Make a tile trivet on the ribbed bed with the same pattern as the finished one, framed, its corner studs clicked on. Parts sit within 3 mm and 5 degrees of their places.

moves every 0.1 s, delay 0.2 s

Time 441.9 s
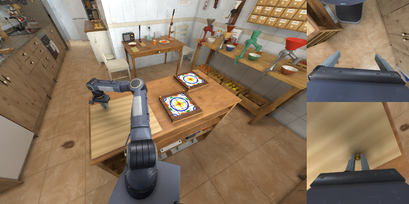C547 R400661382500600500400500508016e476595364 L385591203500600500483500402110e452537163 E421547

R552476488
R559491486500501499500e554479486
R564498485e557482482
R563500484
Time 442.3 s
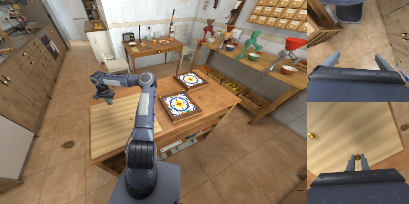C547 R418648379500600501400500508016e490583360 L385591203500600500483500402110e452537163 E421547

R563500484499500500500
R564499484e554486467
R563499485e551492465
R562500485e549496462
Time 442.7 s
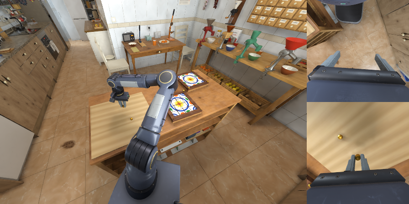C547 R445648373500600501400500509016e515574350 L385590203500600500483500402110e452537163 E421547

R564500485e549500458
R564499485e547504455
R564499485e545509452
R564500485e541512450
